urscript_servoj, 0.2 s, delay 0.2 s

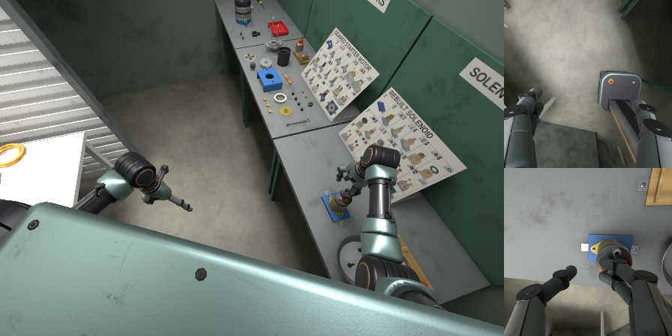R joints 17 2 80 7 -90 146, 536 -234 941, 11 8 -99, -82 -55 -14, 32, tips 0 -25 146, 12 25 147, -12 23 147. L joints -27 44 123 38 -88 113, 293 360 979, 0 0 -100, 0 -100 0, 126, tips 0 75 145, 12 -74 147, -12 -74 147. Torso joints 915. Base. Camera 117 18 1660, 49 12 -86, 25 -97 0
servoj([0.2927, 0.0377, 1.3936, 0.1163, -1.5703, 2.5508]) # right
rq_move(191) # right
set_thumb([0.000, -0.025, 0.146]) # right
set_index([0.012, 0.025, 0.147]) # right
set_middle([-0.012, 0.023, 0.147]) # right
servoj([-0.4679, 0.7733, 2.1507, 0.6708, -1.5417, 1.9658]) # left
rq_move(0) # left
set_thumb([0.000, 0.075, 0.145]) # left
set_index([0.012, -0.074, 0.147]) # left
set_middle([-0.012, -0.074, 0.147]) # left
set_torso([0.915])
set_base([0.000, 0.000, 0.0000])

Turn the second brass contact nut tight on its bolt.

servoj([0.2842, 0.0359, 1.4205, 0.0990, -1.5802, 2.6743]) # right
rq_move(188) # right
set_middle([-0.012, 0.024, 0.147]) # right
servoj([-0.4701, 0.7760, 2.1525, 0.6720, -1.5398, 1.9681]) # left
